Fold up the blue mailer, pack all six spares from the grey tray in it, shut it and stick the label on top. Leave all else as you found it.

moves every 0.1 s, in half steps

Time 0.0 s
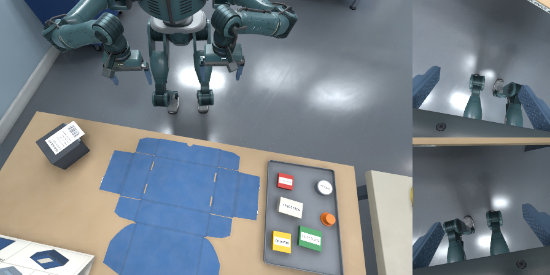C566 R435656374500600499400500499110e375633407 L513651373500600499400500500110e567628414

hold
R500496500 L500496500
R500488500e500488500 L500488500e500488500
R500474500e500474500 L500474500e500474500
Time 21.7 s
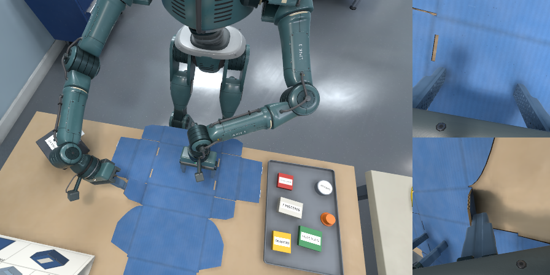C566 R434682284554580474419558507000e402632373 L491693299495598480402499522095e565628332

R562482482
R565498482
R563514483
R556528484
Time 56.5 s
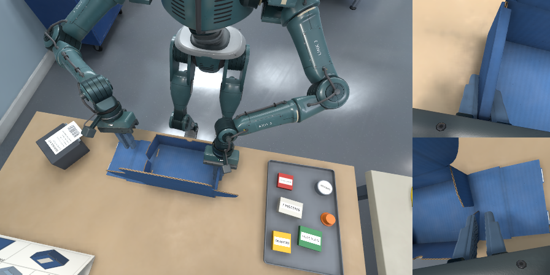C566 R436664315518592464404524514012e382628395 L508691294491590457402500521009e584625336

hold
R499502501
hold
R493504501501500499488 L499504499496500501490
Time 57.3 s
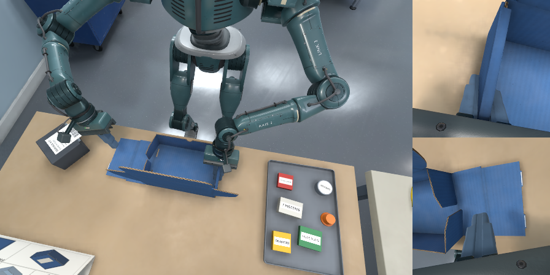C566 R421668317532590471407536511000e377625404 L508691294490589456402500521009e585625336

R409532515510496475500 L501496499504498513500
R422536512510496478500 L501498499504500523500
R456548508506496486500 L503500500506500530500e543496521
R493554501 L503500500506500530500
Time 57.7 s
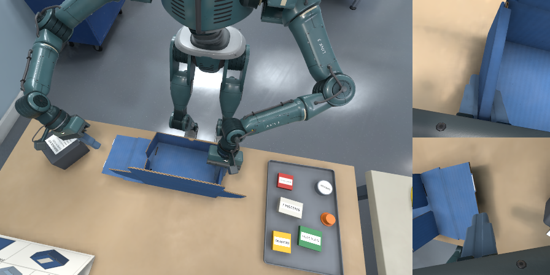C566 R405675319547586477414550511000e376625407 L509691293479588458403486520009e590625339

R521546497 L501498499503500521500
R536522492
R543510491
R544504490
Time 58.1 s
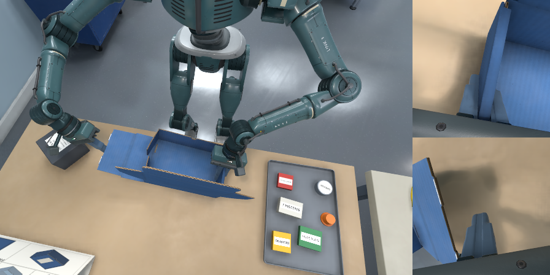C566 R411681318547586478414550511000e379628405 L509690293471587460405477520009e594625341

R543494491
R540482491 L500500500500500500500
R539470492 L499500501499500493500
R540462491e499490484 L499502501498500489500
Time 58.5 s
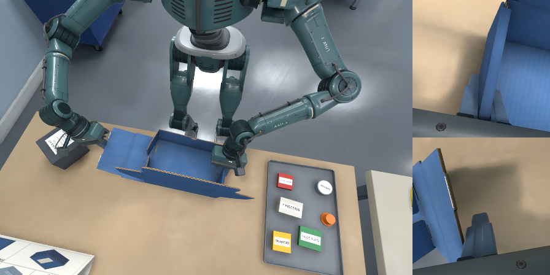C566 R420678316546586478414550511000e380629403 L509690293473587459404479520009e593625340

R540460491 L496504501498500486500
R540460491501500501500 L496504501497500484500
R543462491500500506500 L497504500495502483500
R544466490498502513500 L499504501495502483500
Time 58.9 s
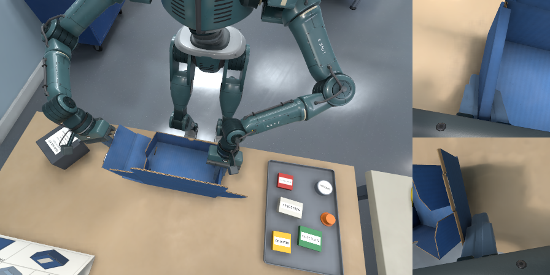C566 R428670315545587478413548511000e381628399 L508691293481589458403488520009e589625338

R547468490496502514500 L503506500495500480500
R547470490498502515500 L499506499494500481500
R549480488498504518500 L499506499
R552484486496504522500 L500504500496500496500
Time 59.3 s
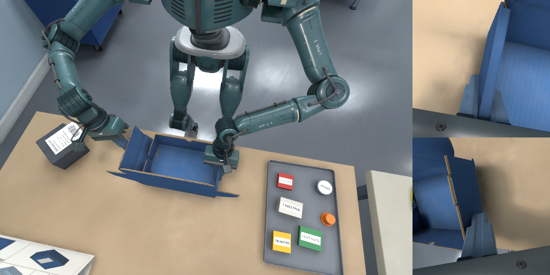C566 R438664313534591475408537512000e384627391 L508691294490590457402499520009e585626336

R556488487496504525500
R550490490496504522500
R532494493496504514500
hold
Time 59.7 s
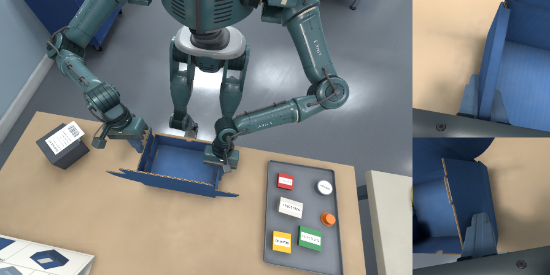C566 R447662311519594472404523514000e390627382 L508691294490590457402499520009e584626336

R500500500500500500500
hold
hold
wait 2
R501498501
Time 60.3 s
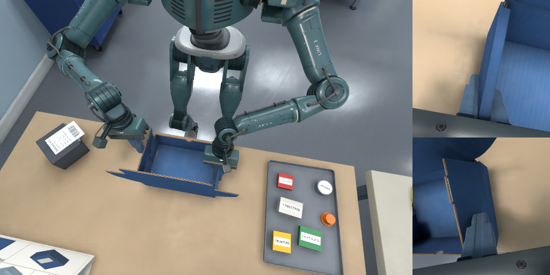C566 R447662311518594472404523514000e390627382 L508691294491590457402499520009e584626336

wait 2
L501506499
hold
R494500500501500501540
R486500496500500503540
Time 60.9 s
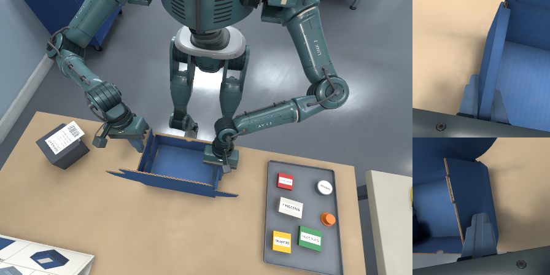C566 R447662311518594472404523514001e390627382 L508691294490590457402499521009e584626336

R479500495498502507540
R476500495498502507540
R478500496498502507540
R476500495497502506540
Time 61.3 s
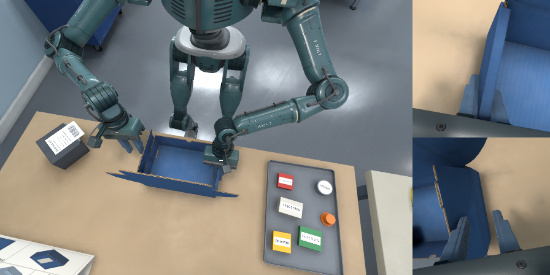C566 R443662310514595471403519515037e389626383 L508691294491590457402500520009e584626336

R492502494495502510533
R515504492493504517500
R539510492492506521500
R547518493490506522500
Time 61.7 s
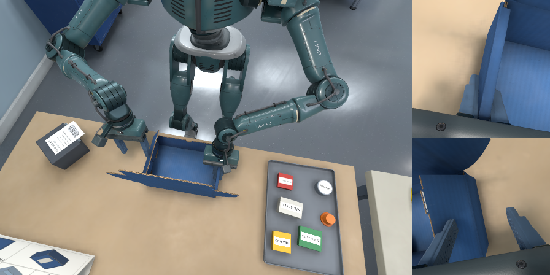C566 R444663309503594466402509518070e391627380 L508691294491590457402499520009e584626336

R544530492488506519500
R537540493488504514500
R527550497488502508500
R514556501491500505500e508520509
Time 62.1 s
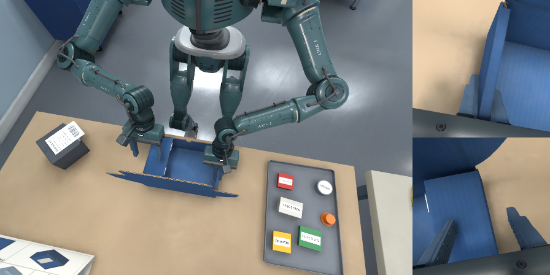C566 R451670307491591459402500521070e398631376 L508691294491590457402500520009e584626336

R500560503494500503500e498516515
R487560504497500500500
R482562500
R488568495
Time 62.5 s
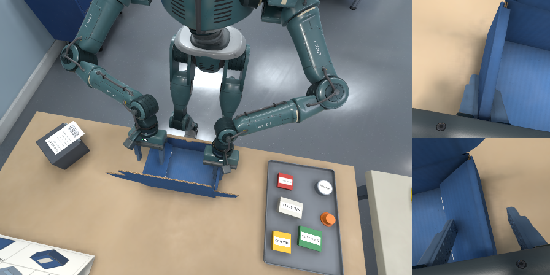C566 R450682308491589456402500521070e397635380 L508691294491590457402500520009e584626336

R493556493
R497530497
hold
hold
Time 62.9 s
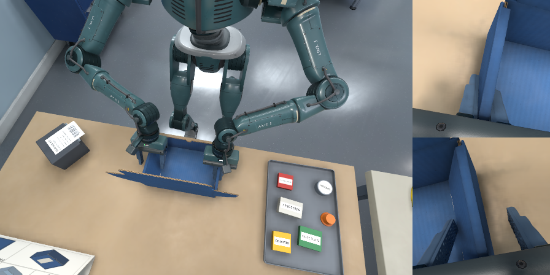C566 R449689307491589456402500521070e398637381 L508691294491590457402500520009e584626336

hold
R499502499
R499502499499500501460
R499500499499500501460
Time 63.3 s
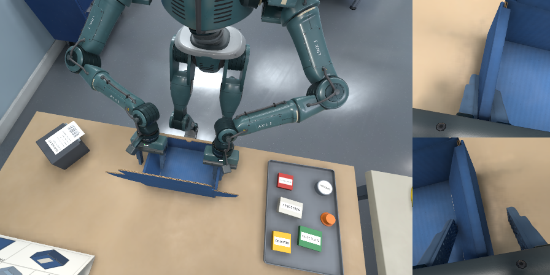C566 R449689307491589456402500521066e398637381 L508691294491590457402500520009e584626336

R499500499500500500460
R499500499501500501460
R499500499501500501460
R497500500500500500461
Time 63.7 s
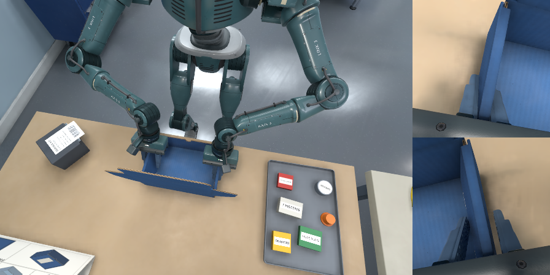C566 R450689307491589456402500520030e399637381 L507691294490590457402499521009e584626336

hold
hold
L503504497
hold
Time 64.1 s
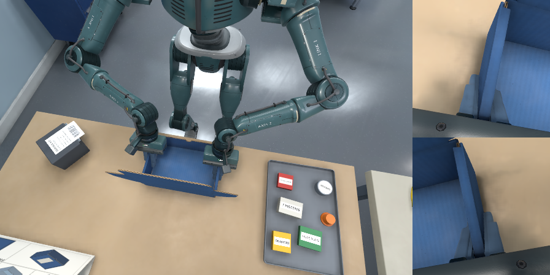C566 R449689307491589455402500520009e398637382 L508691294491590457402499520009e584626336

hold
hold
R503512500501500501507
R504522499
R501532499
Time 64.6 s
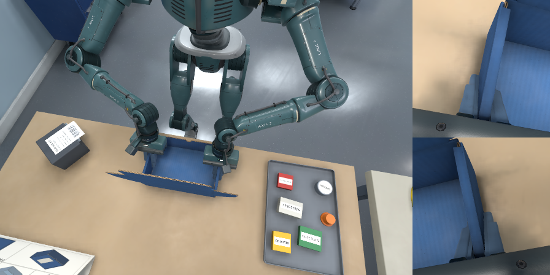C566 R449689306491589455402500520009e398637381 L508691294491590458402499520009e584626336

R501540499500502500507
R500546500
R500546500
R500548500
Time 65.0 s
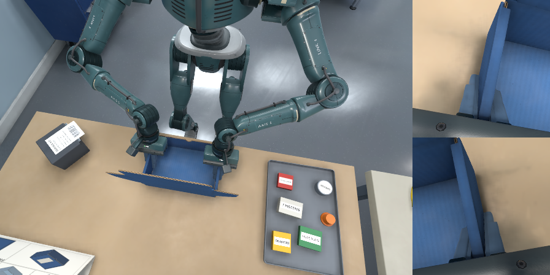C566 R449691306491589456402500520010e399638382 L508691294491590458402499520009e584626336

hold
hold
R500522497 L499502496
R503504497 L502502496
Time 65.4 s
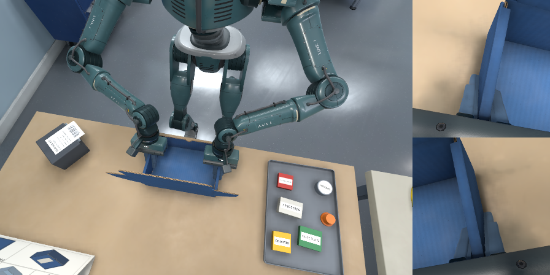C566 R449691306491590457402500520009e399638381 L508691294491590458402499520009e584626336

R516498494e509498489 L515502492
R532498490 L530502489
R543500488 L542502489e532486509
R543500491 L543504491e532484509
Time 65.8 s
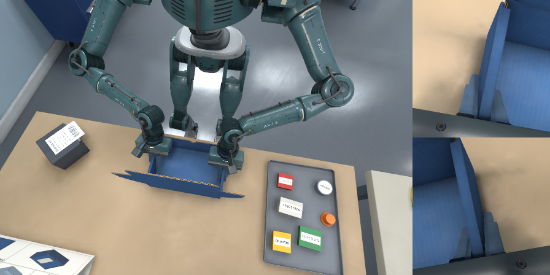C566 R454691305491589456402500520009e402638378 L513691293491589456402499520009e588624337

R542500489 L540504491
R539502489499500501500 L537504493
R526502493 L524504497
hold
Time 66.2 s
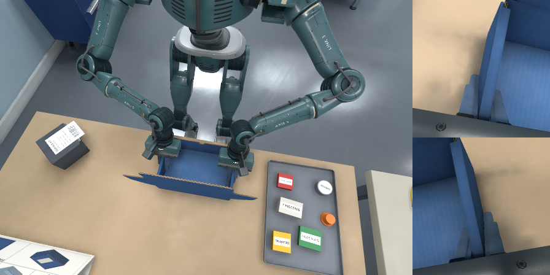C566 R461691304491589456402500520009e408639375 L520691291491589456402499520009e594622339

L500504500
hold
R501500499499502501540 L500504500499502499540
R501498499499502501540 L500500500499502499540
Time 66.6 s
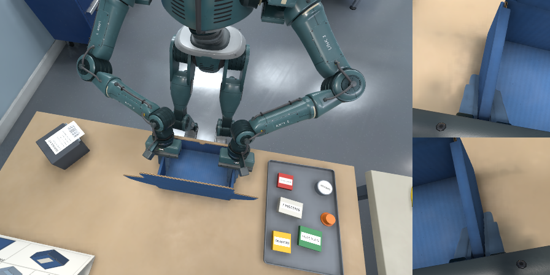C566 R461690304491589456402500520012e408639375 L520691291491589456402500520009e594622339

R500494500499500501540 L500496500499500501540
R500484506499500501539 L503482506499500501540
R501468513 L503462516499500501540
R506442527 L507434529499500499539
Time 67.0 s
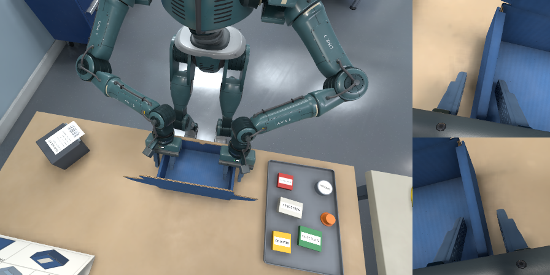C566 R462687305490589456402499520048e407639375 L521687293490589456402499520045e596621340

R505424536499502499500 L515418538
R501422537500504494500e476478500 L534416531504500499500
R490434531503508489500 L554428518511500498500
R479450519505512479500 L576442501517500498500
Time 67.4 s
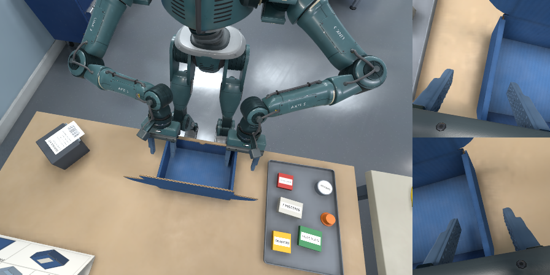C566 R461672312493589456403503523060e403635375 L527671299491591458402500520075e604613342

R471466513507516472500 L582454493519500497500
R467474508507518469500 L558472493
R466476507507518469500 L523490496504500499500
R463476507507518469500
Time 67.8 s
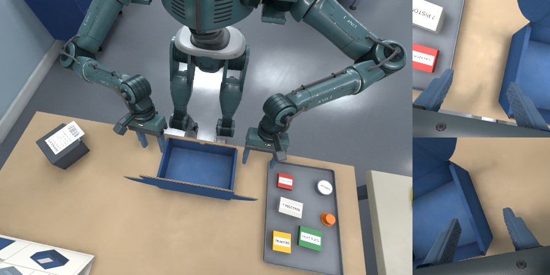C566 R455665314507592461409522535060e395634382 L539664298493594466402500520075e611607347

R464476505507516472500
R479484503504510480500
hold
hold
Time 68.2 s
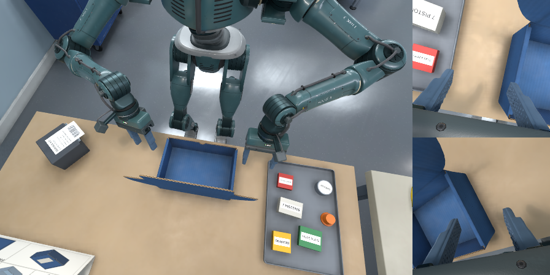C566 R450662315517591462416533542060e390633387 L539665298493594466402500520075e611607347

hold
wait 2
L500498503
Le501492499
hold
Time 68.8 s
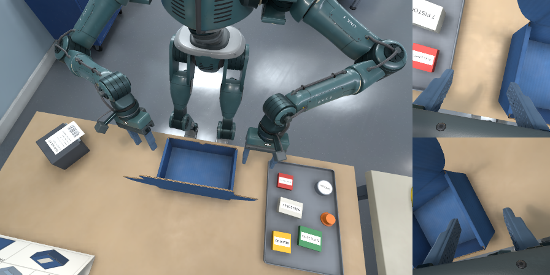C566 R451662315517591462416533542060e391633387 L539664298493594466402500520075e611606347

hold
hold
B501501500
B504506500
L501500499 B508513500
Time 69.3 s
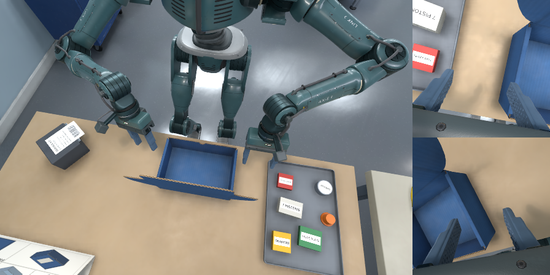C566 R451662315517591462416533542060e391633386 L539664297493594466402500520075e612606346

B513521501
B517527501
B520531501
B522534500
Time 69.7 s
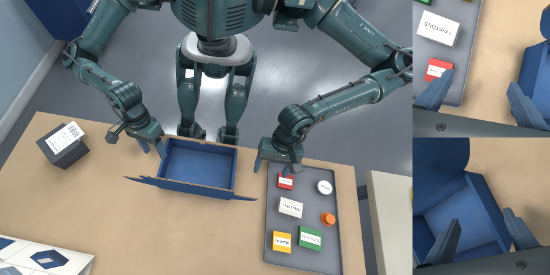C566 R460662306517591462416533542060e400633378 L549664289493594466402500520075e621606338

B523535500
B523535500
B521533501
B519530501
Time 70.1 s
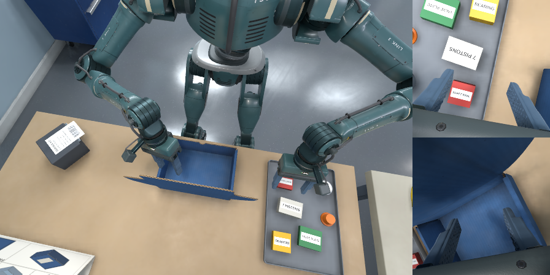C566 R473662293517591463415533542060e412633365 L561664276493594466402500520075e633606326

R499500501 B516525501
B513519500
B509513500
hold
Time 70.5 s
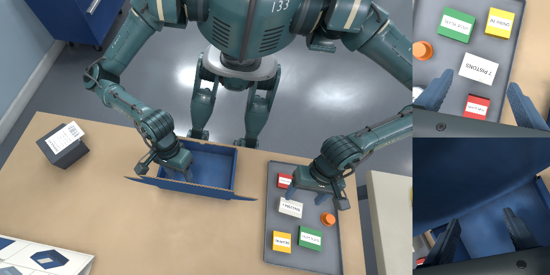C566 R480662286517591463415533542060e420633358 L569664269493594466402500520075e641606319

hold
hold
hold
hold
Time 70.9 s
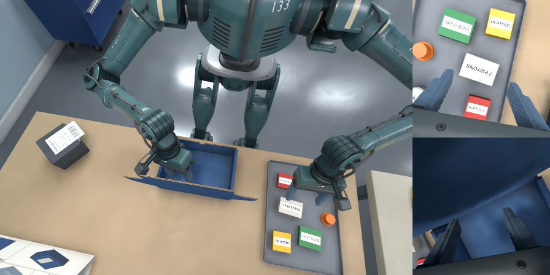C566 R480662286517591462415533542060e420633358 L569664269493594466402500520075e641606319

R483496505508508490500 L514508506501486501500
R461494511517518480500 L526514514504472502500
R453492513520524474500 L536516519506464500500
R455492513518522475500 L535516517506464500500
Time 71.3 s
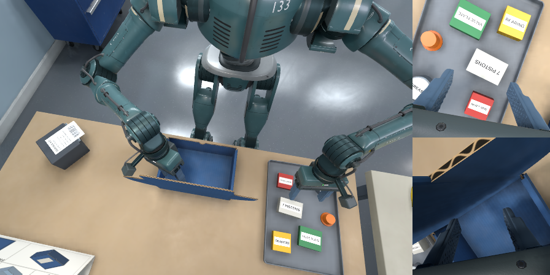C566 R474661288524592469425538554060e416632362 L573666271498595468400499504075e643607321

R454492512520522477500 L535518517504464502500
R454492512521522476500 L533518519504464502500
R456492510520522474500 L533516519504464502500
R454492512520522474500 L533516519506464500500
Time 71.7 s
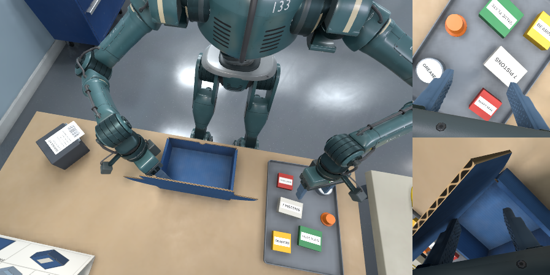C566 R465659290536590477441541570060e412631368 L580670275504596471403498478075e645607324

R454492512520522477500 L535516517506464500500
R454492512520522477500 L533518519504464502500
R456492510521522476500 L533518519504464502500
R454490512521522476500 L533516519506464500500
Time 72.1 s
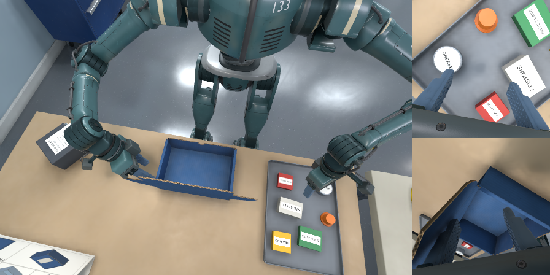C566 R455657293549586483461539584060e410629372 L587674279510597476412498453075e647608327

R456490510520522477500 L533516519506466500500
R454490509518522475500 L533516519504466502500
R454490509518522475500 L532516520504464502500
R456490510521522476500 L529516517504466502500
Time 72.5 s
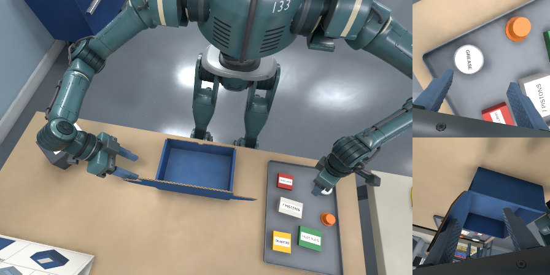C566 R446655295561578486481531593060e408628376 L594677283514598483427499432075e649607330

R454490509521522476500 L519510512503478500500
R454490509521522476500
R454490509520522477500 L500500500
R457490509518520478500
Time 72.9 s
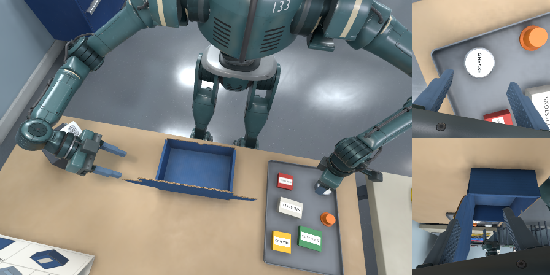C566 R436653297572568486501518598060e407627378 L597678284516598486434500425075e650607331

R473494506511514485500
hold
R500500500
hold
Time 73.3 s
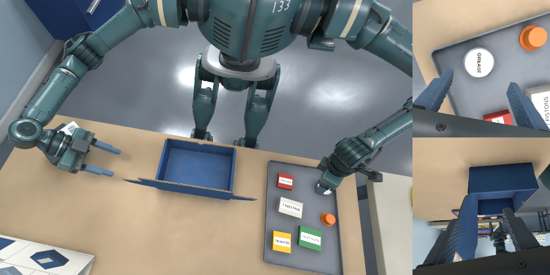C566 R432652297575564485508513599060e406626379 L597678284516598486434500425075e650607331

hold
hold
L512518495500500500494
L526536490500498500500e503496503
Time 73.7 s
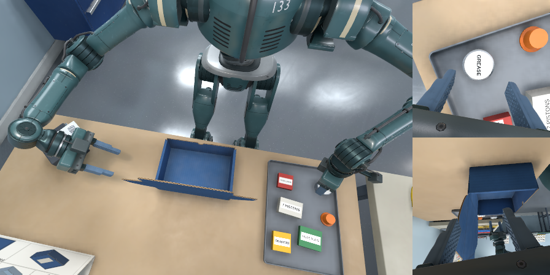C566 R432652297575564485508513599060e406626379 L598681284516598486433500425069e650608331

L526544490e501500501
L516540491
L507540496
L506536495
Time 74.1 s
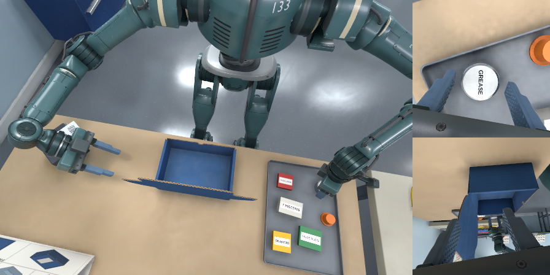C566 R432652297575564485508514599060e406627379 L601689282516598486434500425069e650609331

L503522497
L501508499
L500500500
hold
L500500500500500500476
hold
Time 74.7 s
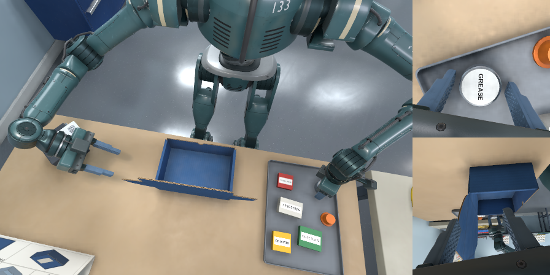C566 R432652297575564485508514599060e406627379 L602691282516598486434500425069e649610331

hold
hold
hold
hold
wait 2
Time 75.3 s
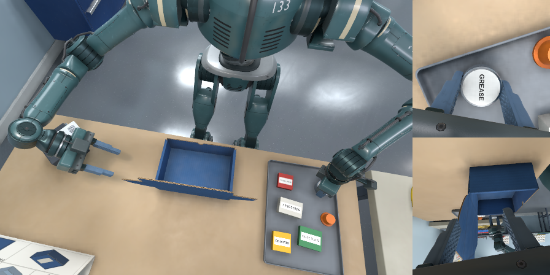C566 R432652297575564485508514599060e406627379 L602691282516598486434500425050e649610331

L500470500
L496438501
L480418505500506500500
L456416510501512501500
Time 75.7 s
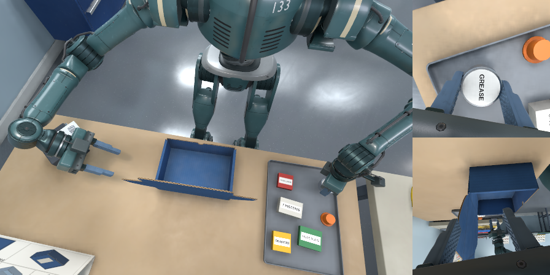C566 R432652297575564485508514599060e406627379 L600681282515598486433500426050e651607332

L433424515500518500500
L413436520500524500500
L400456523501530499500e453510442
L394472523501532499500
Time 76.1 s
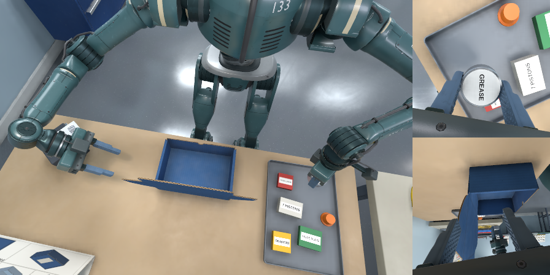C566 R432652297575564485508514599060e406626379 L583667286513598483422500438050e645607324

L390486524500532500500
L387496527501532501500
L385500528501532501500
L385502528500530500500e408522443
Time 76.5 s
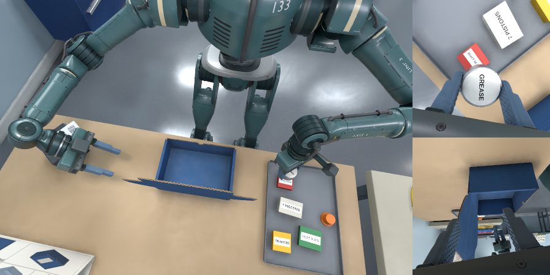C566 R433652297575564485508513599060e406626379 L560666292509598482409500458050e630613311

L387502527499528501500
L384502527499526501500
L385504528500526500500
L385502528500526500500
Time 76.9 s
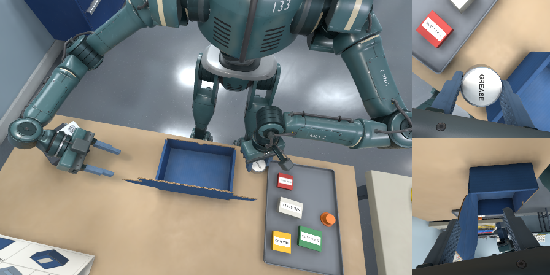C566 R432652297575564485508513599060e406626379 L536666297505598480403500476050e608617302

L387502527501526501500e392506479
R500500500 L387502527501526501500e393502486
L387502527499526501500e393500494
L387502530499526501500e394498502
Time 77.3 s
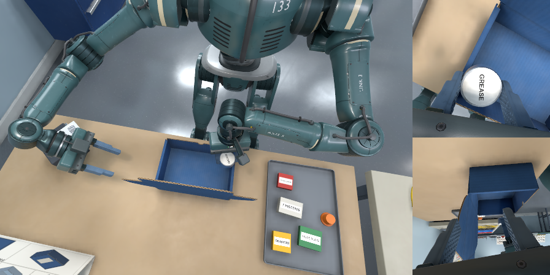C566 R432652297575564485508513599060e406626379 L512667303502598479400501495050e585618298

L387502530500526503500
L387504527501526501500
L400512523500526500500
L415526520499522501500
